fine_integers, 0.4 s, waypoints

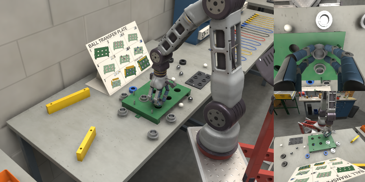R 526 -245 75, 0 0 -100, 67 75 0, 25, tips 19 -20 146, 18 22 146, -18 20 147, -18 -22 147. Base. Camera 692 813 892, -5 -81 -58, -100 5 1
52619,-24483,7526,-11200,-29303,10,2546,1938,-1965,14600,1842,2181,14639,-1842,2041,14658,-1842,-2199,14685,0,0,0

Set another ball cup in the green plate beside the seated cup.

52533,-24469,6560,-11199,-29301,10,1066,1825,76,13701,1842,-972,13139,-1842,-1005,13157,-1842,1092,13165,-3,4,-4
